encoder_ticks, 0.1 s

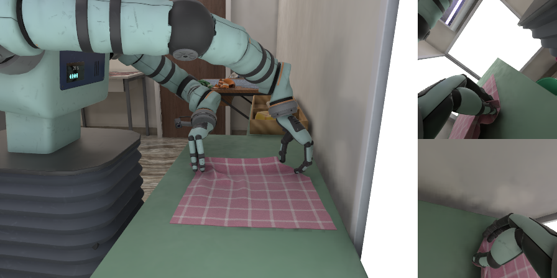R joints 101 10 -99 55 108 -89 134, 571 46 25, -20 14 -97, 76 -60 -24, 33, tips 12 17 105, 18 63 106, 3 62 105. L joints 42 49 -57 122 82 -39 -16, 355 3 22, 9 -40 -91, -4 91 -40, 0, tips 10 -34 106, 18 -42 106, 2 -40 106. Torso joints 223. Base. Camera 489 -668 297, -15 95 -29, 99 15 -1
3193,2161,917,2670,3278,1041,3570,33,12,17,105,18,63,106,3,62,105,2521,2605,1402,3436,2979,1605,1866,0,10,-34,106,18,-42,106,2,-40,106,223,0,0,2048

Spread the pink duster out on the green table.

3192,2162,918,2671,3277,1042,3570,33,13,17,105,18,62,106,3,62,105,2521,2605,1402,3436,2979,1605,1865,0,15,-58,96,16,-27,99,4,-33,101,223,0,0,2048
